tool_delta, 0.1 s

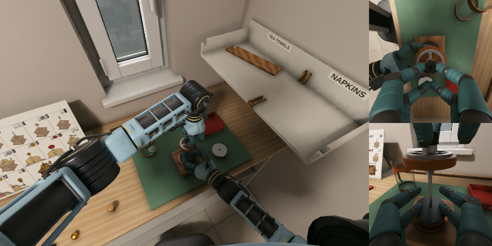R 16 661 337, -63 20 75, 77 0 64, 31, tips 19 -24 131, 19 23 131, -19 23 131, -19 -23 131. L 28 562 349, 0 100 0, -40 0 92, 14, tips 18 15 130, 19 -16 131, -19 -5 128, -19 5 128. Base. Camera 761, 0 80 60, 100 0 0

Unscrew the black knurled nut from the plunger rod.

R490500501500498500501t500500500i500500500m500501500r500495501 L503513500500500424486t500481491i500529485m500518489r500482489 B500500500
